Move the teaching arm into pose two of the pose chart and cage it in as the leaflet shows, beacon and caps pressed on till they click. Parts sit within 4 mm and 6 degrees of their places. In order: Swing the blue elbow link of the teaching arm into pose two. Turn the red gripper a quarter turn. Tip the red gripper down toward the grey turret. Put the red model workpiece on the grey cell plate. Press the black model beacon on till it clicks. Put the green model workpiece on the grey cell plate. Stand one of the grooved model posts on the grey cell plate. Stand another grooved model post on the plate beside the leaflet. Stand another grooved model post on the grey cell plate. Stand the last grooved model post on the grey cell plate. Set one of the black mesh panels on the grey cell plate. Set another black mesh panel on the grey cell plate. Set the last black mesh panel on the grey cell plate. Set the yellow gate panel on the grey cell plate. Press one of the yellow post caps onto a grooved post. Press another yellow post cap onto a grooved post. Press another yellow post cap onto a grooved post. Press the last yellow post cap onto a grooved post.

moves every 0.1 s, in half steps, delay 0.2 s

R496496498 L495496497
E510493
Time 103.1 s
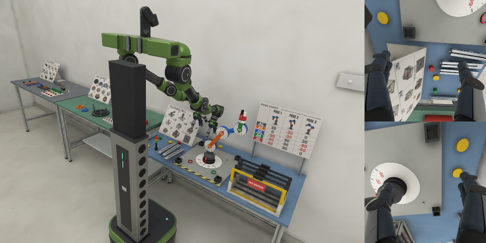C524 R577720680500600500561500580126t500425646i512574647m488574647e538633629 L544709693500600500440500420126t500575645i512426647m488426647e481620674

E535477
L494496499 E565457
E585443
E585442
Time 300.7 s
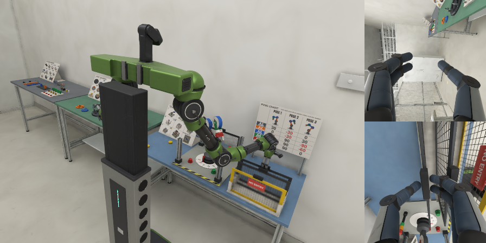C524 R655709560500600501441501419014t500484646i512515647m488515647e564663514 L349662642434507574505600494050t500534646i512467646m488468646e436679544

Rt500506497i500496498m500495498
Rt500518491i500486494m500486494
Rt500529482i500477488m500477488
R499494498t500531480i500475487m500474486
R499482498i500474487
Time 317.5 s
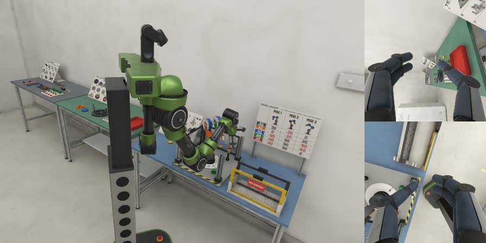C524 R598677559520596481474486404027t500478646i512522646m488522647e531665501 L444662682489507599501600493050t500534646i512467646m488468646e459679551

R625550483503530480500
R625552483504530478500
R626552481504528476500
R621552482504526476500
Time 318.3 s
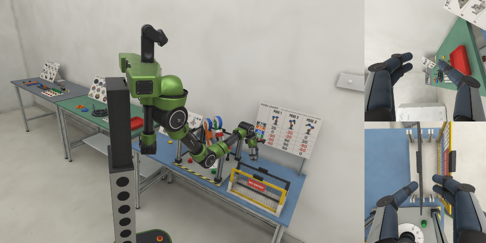C524 R637693555531592475444497417027t500478646i512522646m488522647e542658502 L444662682489507599501600493050t500534646i512467646m488468646e459679551

hold
hold
hold
hold
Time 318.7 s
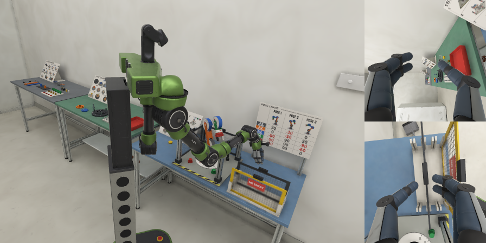C524 R642695554534591475442500419027t500478646i512522646m488522647e543657502 L444662682489507599501600493050t500534646i512467646m488468646e459679551

R507520492
R514540486
R519556481503502499500
R520558480
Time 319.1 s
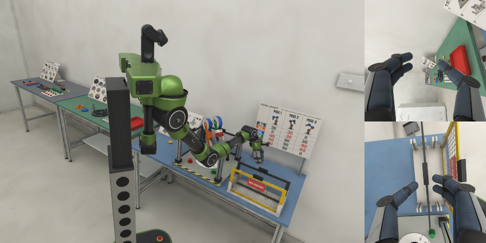C524 R642696554535591476442500419027t500478646i512522646m488522647e544657502 L444662682489507599501600493050t500534646i512467646m488468646e459679551

R519556481
R516548485
R510532489
R505516493
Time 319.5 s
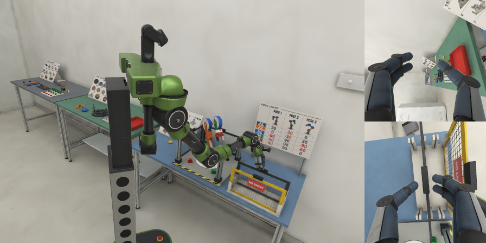C524 R646706551535591476441501419027t500478646i512522646m488522647e545657501 L444662682489507599501600493050t500534646i512467646m488468646e459679551

hold
Rt500504500i500496500m500496500
Rt500505500i500495500m500495500
Rt500505500m500495500
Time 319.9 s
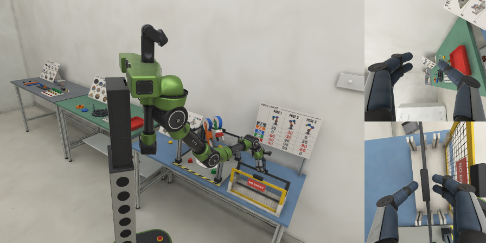C524 R647709550535591476441501419027t500478646i512522646m488522647e545657500 L444662682489507599501600493050t500534646i512467646m488468646e459679551

Rt500505500i500495500m500495500
Rt500505500i500495500m500495500
Rt500505500i500495500m500495500
Rt500505500i500495500m500495500
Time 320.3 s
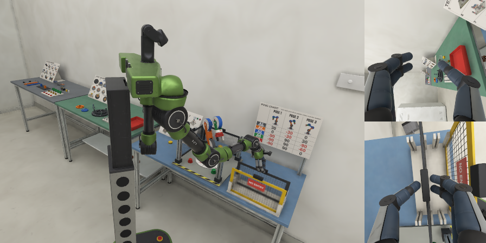C524 R647709550535591476441501419016t500484646i512516647m488516647e545657500 L444662682489507599501600493050t500534646i512467646m488468646e459679551

Rt500501500i500499500m500499500
Rt500513494i500491496m500490496
Rt500525486i500481491m500481491
R499496497t500533479i500474487m500473486
R499484497t500531480i500475487
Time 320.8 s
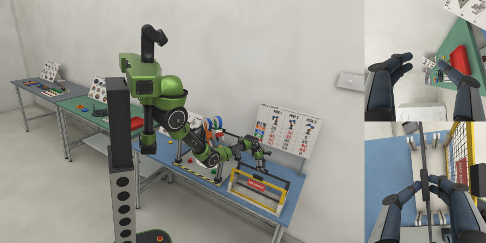C524 R647709550535591476441501419009t500487645i512513647m488513647e545657500 L444662682489507599501600493050t500534646i512467646m488468646e459679551

R498466499t500530481i500474487
R498442499
R498420499
R498398499500500500500
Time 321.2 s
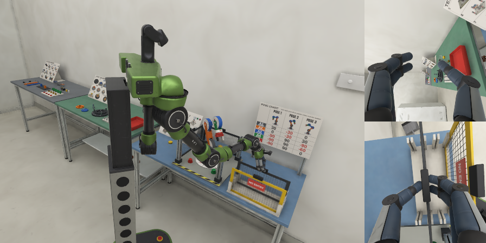C524 R647706550535591476441501419008t500488644i512513646m488513646e545657500 L444662682489507599501600493050t500534646i512467646m488468646e459679551

R499384497
R499376497
R499372497
R499370497
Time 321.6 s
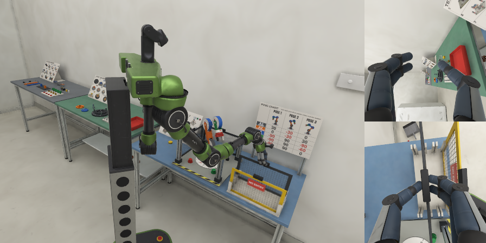C524 R647691550535591476441501419007t500488644i512513646m488513646e547655502 L444662682489507599501600493050t500534646i512467646m488468646e459679551

R497372497
R497372497
R497376497
R497390497
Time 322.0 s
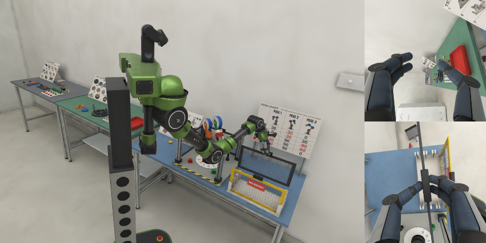C524 R647671550535591476441501419007t500489644i512513646m488513647e551651504 L444662682489507599501600493050t500534646i512467646m488468646e459679551

R499408497t500528483i500473486m500473486
R497440497
hold
hold
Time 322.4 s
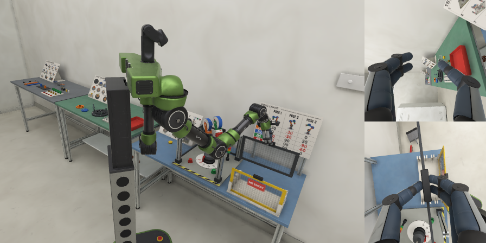C524 R647654550535591476441501419007t500489644i512513646m488513647e554645507 L444662682489507599501600493050t500534646i512467646m488468646e459679551

hold
R498496499
hold
R497496501500498500500
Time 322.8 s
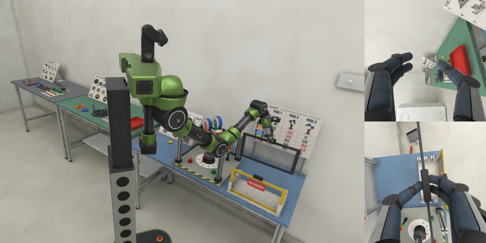C524 R647652550535591476441501419007t500489644i512513646m488513647e555645507 L444662682489507599501600493050t500534646i512467646m488468646e459679551

R488492517497488501500
R475486535497474503500
R461480560495456502500
R451474578495442502500
R446472591495434502500
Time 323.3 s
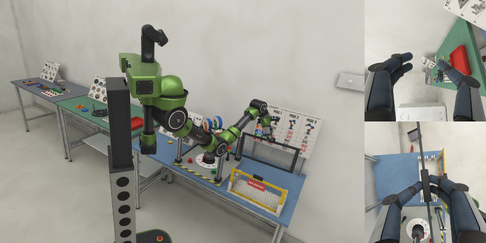C524 R645651554536591478448499415007t500489644i512513646m488513647e554644509 L444662682489507599501600493050t500534646i512467646m488468646e459679551

R445470595495432502500
R444472597496430501500
R444476597496430499500
R444482597496430499500
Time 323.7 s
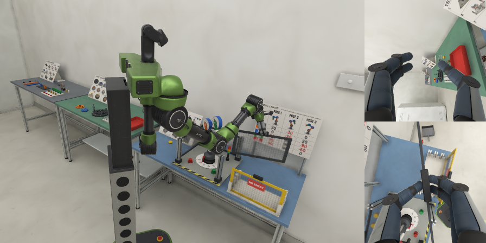C524 R637647568541591488481496402007t500489644i512513646m488513647e553641513 L444662682489507599501600493050t500534646i512467646m488468646e459679551

R442486596496430499500
R440488595498430499500t500528484m500472485
R436492594497430501500
R433494591499430502500
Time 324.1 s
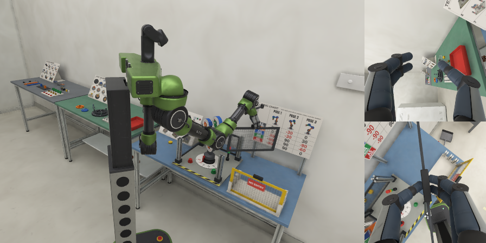C524 R629644585544590502519493402007t500489644i512513646m488513647e552638518 L444662682489507599501600493050t500534646i512467646m488468646e459679551

R428498587499428502500
R428504582502430501500
R428510576502434501500
R436520560502444501500
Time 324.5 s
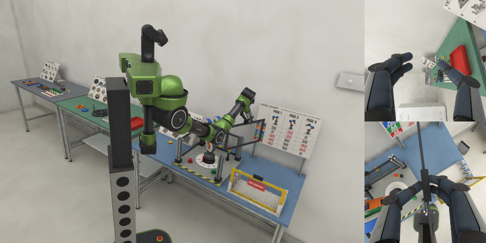C524 R619644600540590517555492417007t500489644i512513646m488513647e552633523 L444662682489507599501600493050t500534646i512467646m488468646e459679551

R450524544501458503500
R468522525501474503500
hold
hold
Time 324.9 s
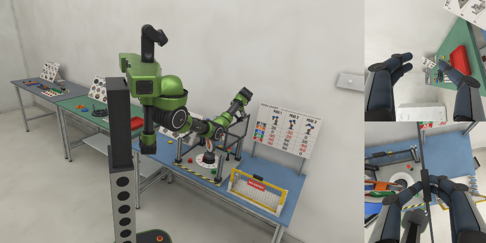C524 R609647610532590528576492436007t500489644i512513646m488513647e550631526 L444662682489507599501600493050t500534646i512467646m488468646e459679551

hold
hold
hold
R497506497
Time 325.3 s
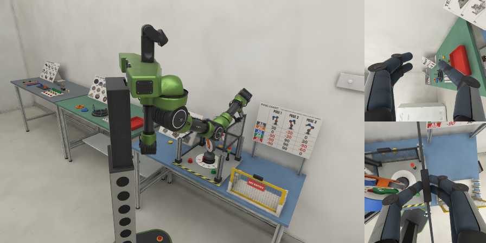C524 R608649612531590530579493439007t500489644i512513646m488513647e550631526 L444662682489507599501600493050t500534646i512467646m488468646e459679551

R497514497t500527485i500472485
R497518497
R499518497
R499516497
R497514497
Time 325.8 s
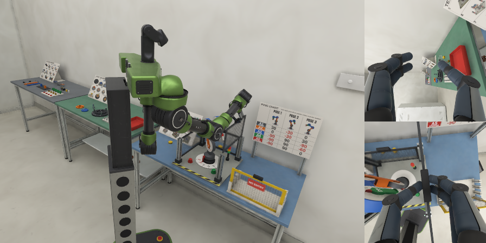C524 R608651612531590529579493439007t500489644i512513646m488513647e550632526 L444662682489507599501600493050t500534646i512467646m488468646e459679551

R498512495501500498500
R498512495
hold
hold
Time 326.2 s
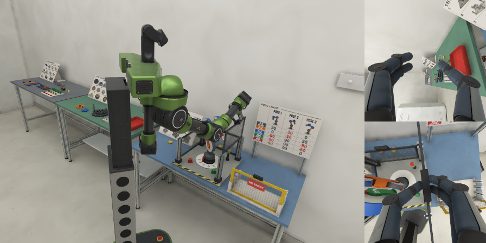C524 R608654612531590529579493439007t500489644i512513646m488513647e549634525 L444662682489507599501600493050t500534646i512467646m488468646e459679551

R499500497
hold
hold
hold
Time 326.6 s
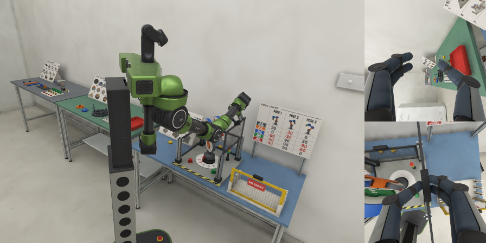C524 R608655612531590530579493439007t500489644i512513646m488513647e549634525 L444662682489507599501600493050t500534646i512467646m488468646e459679551

R497520497
R497544497
R497570497
R499582497
R499590496
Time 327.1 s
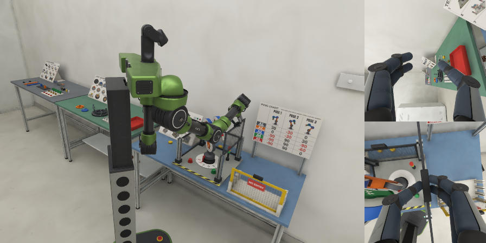C524 R608661612531590529579493439007t500489644i512513646m488513647e548636524 L444662682489507599501600493050t500534646i512467646m488468646e459679551

R498594495
R498592495
R497594497
R499594497i500472484m500471484
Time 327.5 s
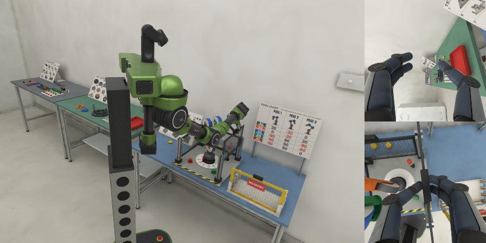C524 R608675612531590529579493439007t500489644i512513646m488513647e546640522 L444662682489507599501600493050t500534646i512467646m488468646e459679551

R499592497
R497586497
R498574495
R498556495
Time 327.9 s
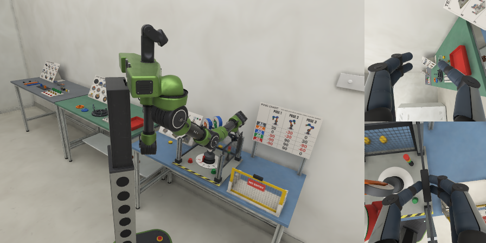C524 R608690612531590529579493439007t500489644i512513646m488513646e545642521 L444662682489507599501600493050t500534646i512467646m488468646e459679551

R497540497
R499528497
R499522497
R499514497
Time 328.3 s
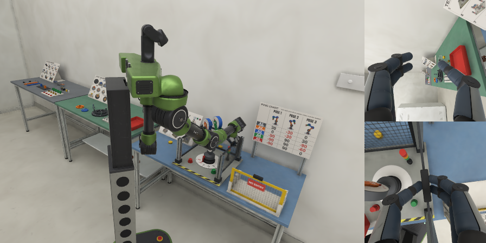C524 R608699612531590530579493439007t500489644i512513646m488513646e545643521 L444662682489507599501600493050t500534646i512467646m488468646e459679551

Rt500526486
hold
hold
hold
hold
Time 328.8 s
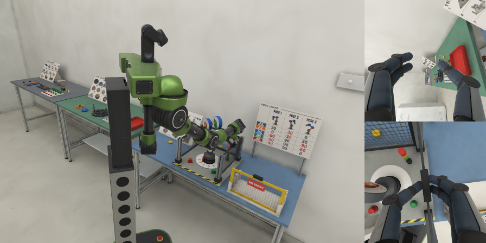C524 R608701612531590530579493439008t500488644i512513646m488513647e545642521 L444662682489507599501600493050t500534646i512467646m488468646e459679551

Rt500520490i500478489m500478489
Rt500507497i500492497m500492497
Rt500499500i500501500m500501500
Rt500498500i500502500m500502500
Rt500497500i500503500m500503500
Rt500497500i500503500m500503500
Rt500497500i500503500m500503500
hold
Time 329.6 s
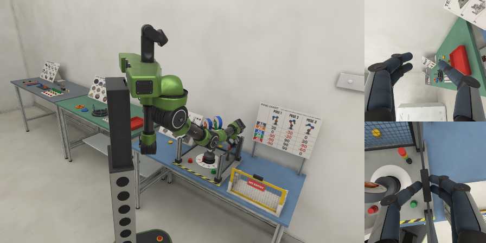C524 R608701612531590530579493439015t500485645i512516646m488516647e545642521 L444662682489507599501600493050t500534646i512467646m488468646e459679551

R497494497t500496501i500503500m500504500
R491476490t500493501i500505500m500506500
R485456484i500505500
R477436475t500495500
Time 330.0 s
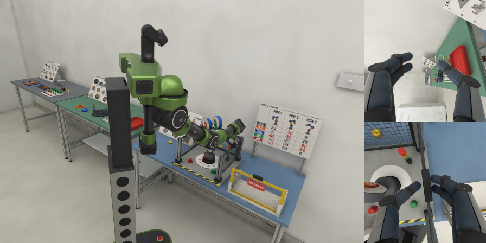C524 R607700611531590530579493439022t500480645i512519647m488520647e545643521 L444662682489507599501600493050t500534646i512467646m488468646e459679551

R476428466500504500500t500499500i500501500m500499500
R490440452499518502500t500501500i500499500
R507464439500532506500
R524488421499548508500
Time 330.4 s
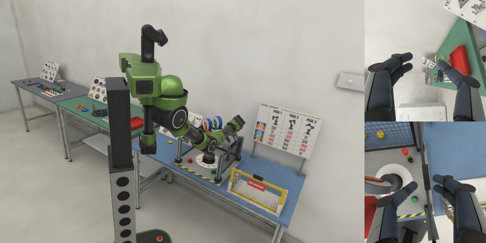C524 R605690607532590529577493437029t500477645i512523647m488522647e541649517 L444662682489507599501600493050t500534646i512467646m488468646e459679551

R535500408499558508500
R539506397499564510500
R541506392499566510500
R539506385499566510500
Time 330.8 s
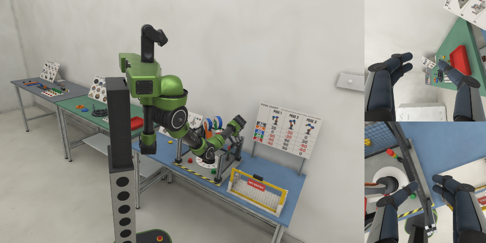C524 R609689594535592519556496417027t500478645i512522647m488521647e539656510 L444662682489507599501600493050t500534646i512467646m488468646e459679551

R540506383497568508500
R539506380497568508500
R539506380500568506500
R536506381502568507500
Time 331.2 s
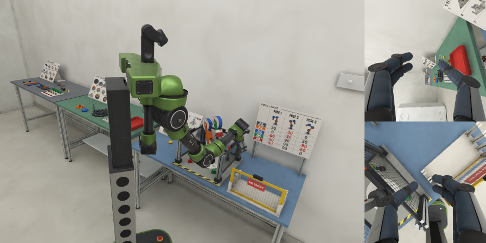C524 R616691575534594505523497403027t500478645i512521647m488521647e537662502 L444662682489507599501600493050t500534646i512467646m488468646e459679551

R536508381502568505500
R538508382502568505500
R536510383504566506500
R536510383505566504500
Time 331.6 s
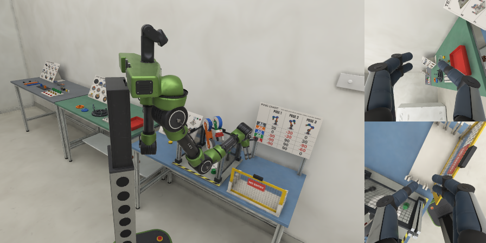C524 R622692556530595494486498401027t500478645i512521647m488521647e535666495 L444662682489507599501600493050t500534646i512467646m488468646e459679551

R534508387505564504500
R530506400503556503500
R525504420503546503500
R514502448501530503500
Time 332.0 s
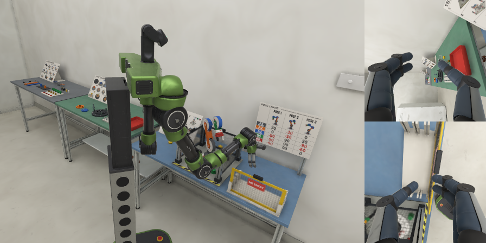C524 R627694539524596487453500412027t500478645i512521647m488521647e535668489 L444662682489507599501600493050t500534646i512467646m488468646e459679551

hold
hold
hold
hold
